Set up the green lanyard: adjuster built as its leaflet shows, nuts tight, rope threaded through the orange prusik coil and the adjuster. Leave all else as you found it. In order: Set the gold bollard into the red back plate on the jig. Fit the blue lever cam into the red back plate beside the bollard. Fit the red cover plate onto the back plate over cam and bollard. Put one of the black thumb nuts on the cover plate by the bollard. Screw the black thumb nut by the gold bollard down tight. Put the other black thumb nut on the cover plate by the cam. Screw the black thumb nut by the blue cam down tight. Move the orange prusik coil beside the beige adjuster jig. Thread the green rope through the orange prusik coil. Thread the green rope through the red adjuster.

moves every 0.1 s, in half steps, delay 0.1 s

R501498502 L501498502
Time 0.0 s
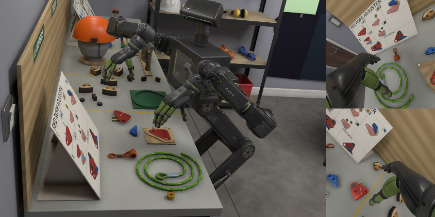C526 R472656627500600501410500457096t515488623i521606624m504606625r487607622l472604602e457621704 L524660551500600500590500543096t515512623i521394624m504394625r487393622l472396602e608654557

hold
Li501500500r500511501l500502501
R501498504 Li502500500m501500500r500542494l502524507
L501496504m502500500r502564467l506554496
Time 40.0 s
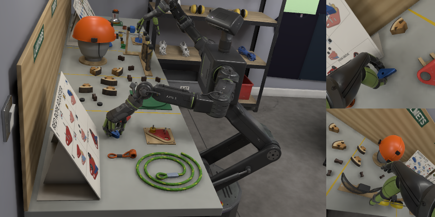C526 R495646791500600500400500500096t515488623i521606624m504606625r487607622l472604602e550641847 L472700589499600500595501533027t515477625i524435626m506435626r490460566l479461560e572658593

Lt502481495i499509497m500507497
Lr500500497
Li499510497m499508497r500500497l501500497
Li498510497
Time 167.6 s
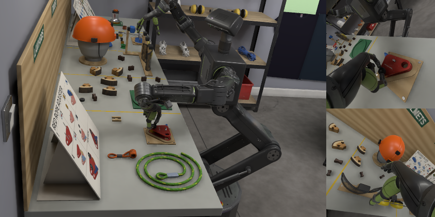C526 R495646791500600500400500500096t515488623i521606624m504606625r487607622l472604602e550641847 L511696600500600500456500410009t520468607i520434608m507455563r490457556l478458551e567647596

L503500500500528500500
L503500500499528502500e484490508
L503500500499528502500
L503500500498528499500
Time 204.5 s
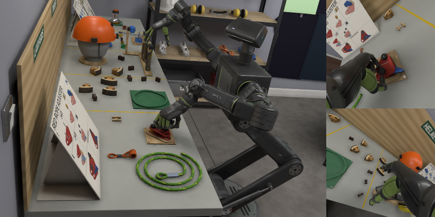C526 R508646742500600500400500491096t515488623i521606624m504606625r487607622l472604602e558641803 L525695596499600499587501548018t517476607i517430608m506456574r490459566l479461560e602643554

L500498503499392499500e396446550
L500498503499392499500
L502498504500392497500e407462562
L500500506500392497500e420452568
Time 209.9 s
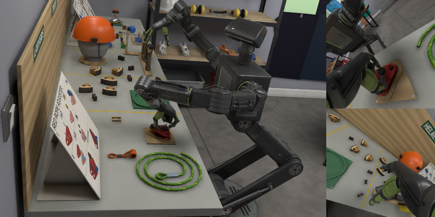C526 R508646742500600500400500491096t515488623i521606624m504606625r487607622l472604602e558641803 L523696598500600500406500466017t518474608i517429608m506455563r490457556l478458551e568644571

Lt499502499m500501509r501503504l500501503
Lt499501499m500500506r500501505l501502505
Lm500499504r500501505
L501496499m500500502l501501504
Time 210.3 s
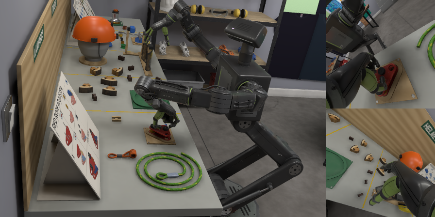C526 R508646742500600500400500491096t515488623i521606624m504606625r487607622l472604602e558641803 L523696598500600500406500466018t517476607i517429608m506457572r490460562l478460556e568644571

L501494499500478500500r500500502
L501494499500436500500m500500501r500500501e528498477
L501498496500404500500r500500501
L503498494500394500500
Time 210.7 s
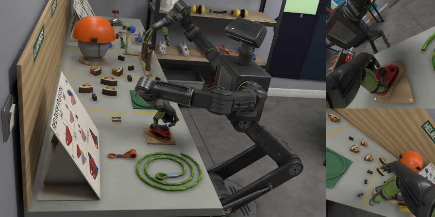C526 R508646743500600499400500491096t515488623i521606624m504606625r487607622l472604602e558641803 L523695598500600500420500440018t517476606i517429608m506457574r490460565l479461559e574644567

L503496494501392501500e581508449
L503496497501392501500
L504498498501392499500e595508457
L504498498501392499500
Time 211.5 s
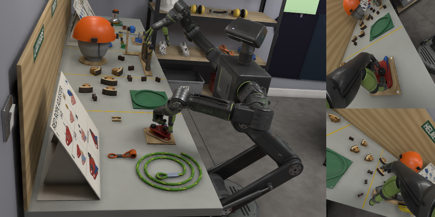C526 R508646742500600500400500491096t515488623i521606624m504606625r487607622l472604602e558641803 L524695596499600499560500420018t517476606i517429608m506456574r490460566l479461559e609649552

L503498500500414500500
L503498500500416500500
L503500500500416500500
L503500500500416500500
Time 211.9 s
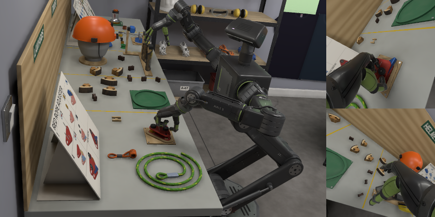C526 R508646742500600500400500491096t515488623i521606624m504606625r487607622l472604602e558641803 L525695596499600499595501470018t517476606i517429608m506456574r490460566l479461559e614650551

L501500501500412500500e466490505
L501498501500406500500
L503500503499400499500
L502498504499396499500
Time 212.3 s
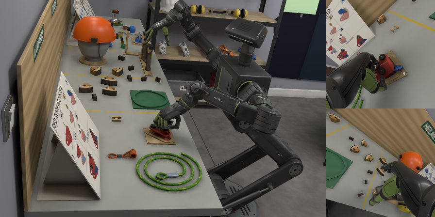C526 R508646742500600500400500491096t515488623i521606624m504606625r487607622l472604602e558641803 L525695596499600499597501526018t517476606i517429608m506456574r490460566l479461559e608647552

L499498504499394499500
L500498503500392497500e398452554
L502500504500392497500e406452560
L502498504500390497500e417446568
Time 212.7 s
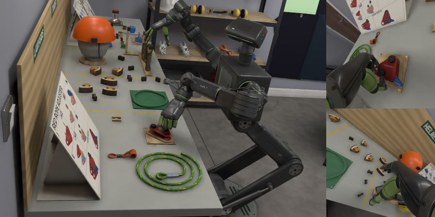C526 R508646742500600500400500491096t515488623i521606624m504606625r487607622l472604602e558641803 L525695597499600500542501591018t517476606i517429608m506456574r490460566l479461559e584635564

L500498506500392497500e432448570
L499496504500392497500e443456567
L499496504500392497500e452468559
L497496503500394500500t500497500i500504500e461482546
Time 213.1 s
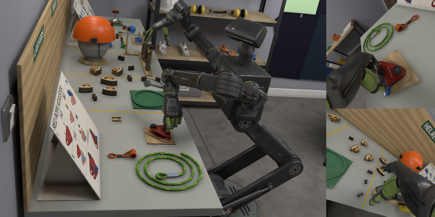C526 R508646743500600500400500491096t515488623i521606624m504606625r487607622l472604602e558641803 L525695598500600499464501593018t517476606i517429608m506456574r490460566l479461559e571626577

L499500501500428500500t501495500i501506500
L501502499500472500500
Li500501500
hold
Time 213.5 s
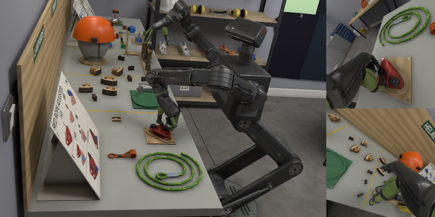C526 R508646742500600500400500491096t515488623i521606624m504606625r487607622l472604602e558641803 L524695598500600499429501570012t518472607i518434608m506456574r490460566l479461559e568626580

Lt500499500i500499500
L500500500500502500500t500498500
L503500500500536500500t500498500e510490498
L505500497500578500500t500497500
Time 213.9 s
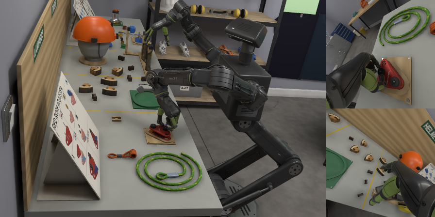C526 R508646743500600500400500491096t515488623i521606624m504606625r487607622l472604602e558641803 L524696598500600499431501573010t518470607i517432608m506456574r490460566l479461559e569625580

L507500495500600500500t500496497i501507497m500500499r500500499
L505500494500606500500t501487493i502515492m500500497r500500497l500500498e552490463
L504500496500608500500t502480488i504521488e561496456
L503500494500606503500t502478489m500500497r500500497l501500497
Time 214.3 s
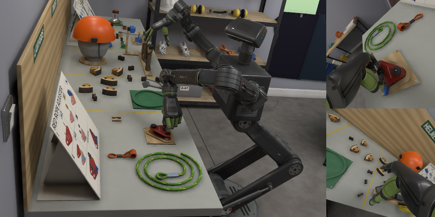C526 R508646743500600499400500491096t515488623i521606624m504606625r487607622l472604602e558641803 L525696597501600499498501600009t518470606i517435607m506456572r490460564l479461558e579623573

L503500494501606501500t502478488i504520489m500500497r500500497e581544428
L503500494500608500500m500500497l501499498e588578420
L501500493500606500500m500500497r500500497l501499498
L500500494501606501500m500500497l500500498
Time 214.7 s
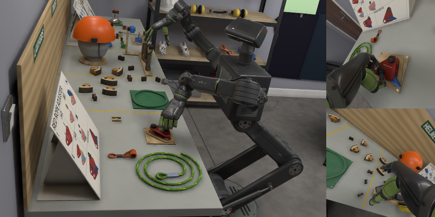C526 R508646743500600499400500491096t515488623i521606624m504606625r487607622l472604602e558641803 L525695597500600499570501571009t518469606i519435608m506456569r490460561l479460555e597636558

L500500494501602501500m500500497r500499497l500500498
L498500496501598501500
L497500495501592501500t502479488m500500497r500499498l500499498e553540486
L498500496501586501500
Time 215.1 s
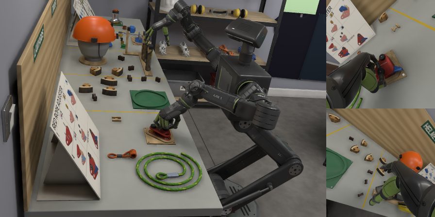C526 R508646742500600499400500491096t515488623i521606624m504606625r487607622l472604602e558641803 L525696597500600498600500505009t518469607i519434608m506456565r490459558l479460553e612648552

L497498497501584501500
L496498496501584501500t502480488i503519489m500499499r500499499l500499499
L497498497504586501500
L497496497503588500500l500499499
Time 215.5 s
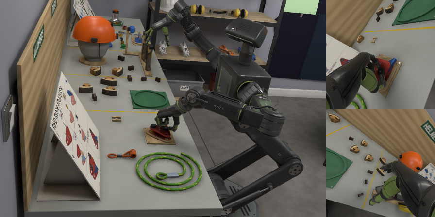C526 R508646742500600500400500491096t515488623i521606624m504606625r487607622l472604602e558641803 L525696596499600498584500445009t518469607i517434608m506456563r490459557l478459552e612650552

L496496499501592501500t502481489r499499499
L494496500501598501500
L496496502503602500500
L496496502501606499500
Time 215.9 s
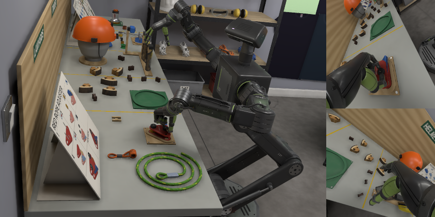C526 R508646742500600500400500491096t515488623i521606624m504606625r487607622l472604602e558641803 L524696596498600498529499404009t519469607i517434608m506455563r490458556l478458551e598648554

L497496503501608499500t501481489i504518490r500499500
L499498504501608499500e406490545
L499498504500608500500
L502498504500608500500e422490551
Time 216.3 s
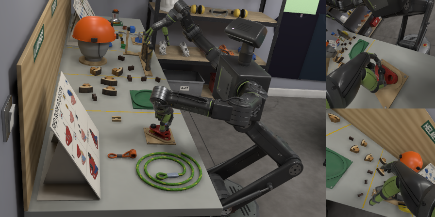C526 R508646742500600500400500491096t515488623i521606624m504606625r487607622l472604602e558641803 L523696597499600500452499412008t517468607i526435608m506455563r490457556l478458551e579647563

L503498503500606500500
L503498500499592499500e449476545
L503498500499554499500t505482489
hold
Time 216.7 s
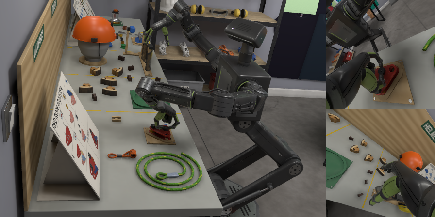C526 R508646743500600500400500491096t515488623i521606624m504606625r487607622l472604602e558641803 L523696598500600500407500464008t516468607i527435608m506455563r490457556l478458551e569643571

Lt506483489
hold
Lt504488493i494515491
Lt501497499i498503499
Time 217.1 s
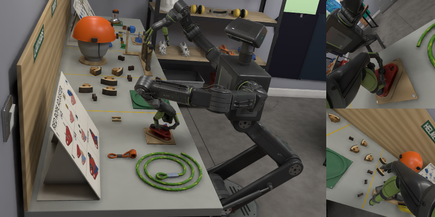C526 R508646743500600500400500491096t515488623i521606624m504606625r487607622l472604602e558641803 L524696598500600500405500467008t517468607i527436608m506455563r490457556l478458551e568643571

Lt499501500i501499500
Lt499504501i504497500
Lt499508502i502495500m500500501r500500501l500500501
Li496494500m500501505r500502503l501502503
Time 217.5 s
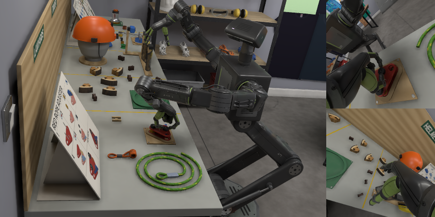C526 R508646742500600500400500491096t515488623i521606624m504606625r487607622l472604602e558641803 L524696598500600500406500467011t517470607i527433608m506455563r490457556l478458551e569643571

Lt500504500i492497500m500502507r500501503l501503504
Lt500501498m500502508r500502506l500501503
Li495501500m500500506r500500504l500500502
L501496501m500499504r500500502l500500502
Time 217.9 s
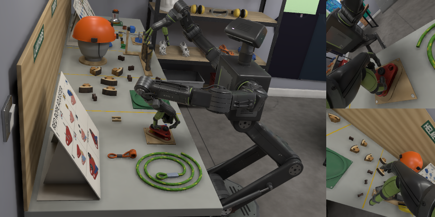C526 R508646742500600500400500491096t515488623i521606624m504606625r487607622l472604602e558641803 L523696598500600500406500467017t517476607i520429608m506457571r490459561l478460555e569643571

L500494500500488500500i497501500r500500502
L501494499500448500500r500500502l500500502
L501496496500412500500m500500501l501500502e549502463
L503498494503394500500r500500502
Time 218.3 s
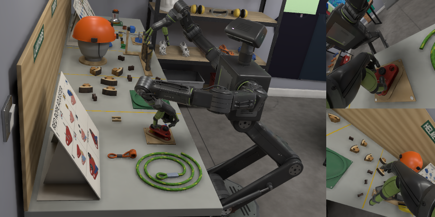C526 R508646743500600499400500491096t515488623i521606624m504606625r487607622l472604602e558641803 L523695598500600500417500444018t516476607i517430608m506456573r490459564l478460557e573644567

L501498496503392500500l501500502e577506450
L503498497501392499500
L503496497500392500500r500501501e594506455
L504498496500392500500l500501501
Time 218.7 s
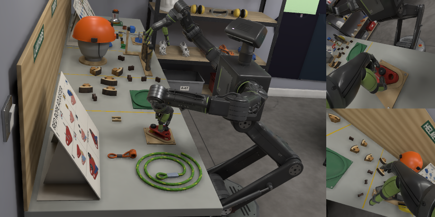C526 R508646742500600500400500491096t515488623i521606624m504606625r487607622l472604602e558641803 L523696597500600499481499402017t516476607i517430608m506456574r490459565l479460559e590645558

L505498497501392501500
L504498498501396501500e589514475
L504498498501400501500
L504498501500408500500
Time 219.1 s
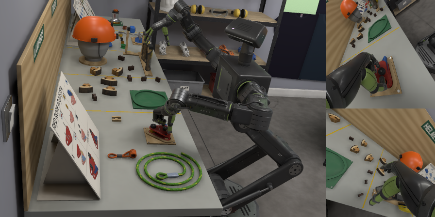C526 R508646742500600500400500491096t515488623i521606624m504606625r487607622l472604602e558641803 L524695596499600499555499417017t516476607i517430608m506456574r490460566l478461560e608648552

L504500501500414500500
L501500501500416500500
L503500500500416500500
L503498500500416500500e496500499
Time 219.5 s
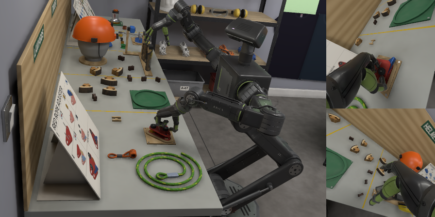C526 R508646742500600500400500491096t515488623i521606624m504606625r487607622l472604602e558641803 L525696596499600499594500466017t516476607i517430608m506456574r490460566l478461560e614649551

L503498500500412500500
L501500501500408500500e449484508
L501498501500404500500
L502500504499398499500
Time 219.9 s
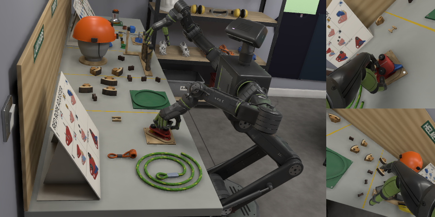C526 R508646742500600500400500491096t515488623i521606624m504606625r487607622l472604602e558641803 L525695596499600499596501530017t516476607i517430608m506456574r490460566l478461560e605646553

L502500504499392499500e396440544
L499498504499390499500
L500496503499392499500e403452561
L502498504500392497500e414454566
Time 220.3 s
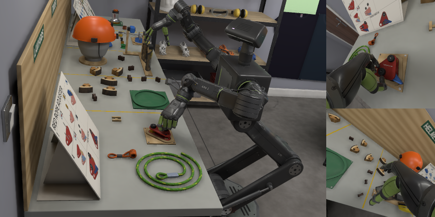C526 R508646742500600500400500491096t515488623i521606624m504606625r487607622l472604602e558641803 L525695597499600499547501588017t516476607i517430608m506456574r490460566l478461560e585636563

L502498504500392497500e429444570
L499498504500392497500e439454569
L499496504500392497500e448462564
L497498503501392499500e460478550
